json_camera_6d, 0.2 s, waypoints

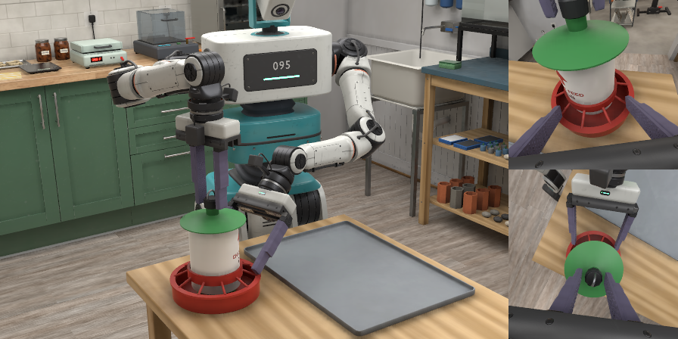R -85 59 1412, 3 95 32, 77 18 -62, 43. L -45 186 1500, -47 80 -36, -77 -18 61, 124. Base. Camera 708, -3 -95 -32
{"right": {"position": [-0.085, 0.059, 1.412], "rotation": [0.640, -0.261, 0.722, 0.767, 0.180, -0.615], "gripper": 0.043}, "left": {"position": [-0.045, 0.186, 1.500], "rotation": [-0.427, -0.566, -0.705, -0.770, -0.182, 0.612], "gripper": 0.124}, "base": [0.000, 0.000, 0.000]}

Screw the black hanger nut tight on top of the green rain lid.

{"right": {"position": [-0.084, 0.059, 1.411], "rotation": [0.273, -0.318, 0.908, 0.962, 0.063, -0.267], "gripper": 0.027}, "left": {"position": [-0.043, 0.190, 1.502], "rotation": [-0.431, -0.559, -0.709, -0.771, -0.180, 0.611], "gripper": 0.124}, "base": [0.000, 0.000, 0.000]}
